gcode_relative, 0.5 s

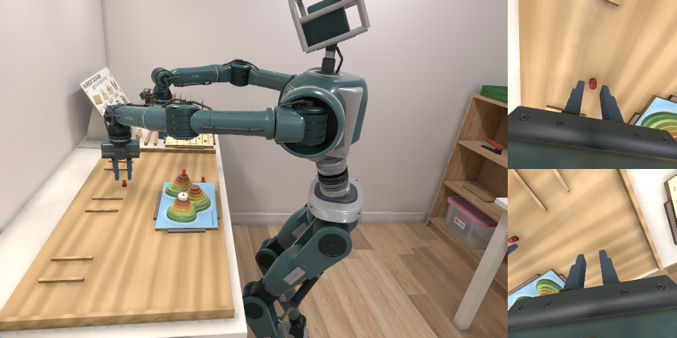R 581 -36 133, 0 0 -100, 3 -100 0, 24. L 621 171 47, 0 0 -100, -89 -46 0, 28. Base. Camera 10 1054 574, 18 -89 -42, -97 -24 9

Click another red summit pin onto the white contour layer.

T2 G91 G1 X0.1 Y0.0 Z-22.8 A0.5 B0.2 C0.0 S0.0
